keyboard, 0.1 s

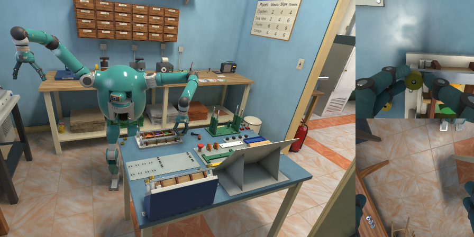R -817 397 1155, 0 100 0, 99 0 17, 126, tips 0 -75 146, 12 74 147, -12 74 147. L 87 729 1224, 0 100 0, -93 0 -37, 19, tips 0 20 146, 12 -14 147, -12 -18 147. Base. Camera 805, 4 45 89, 100 -9 0

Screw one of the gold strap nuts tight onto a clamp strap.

L> e8 x6 thumb 0 -7 -3 index 0 2 -1 middle 0 6 -1
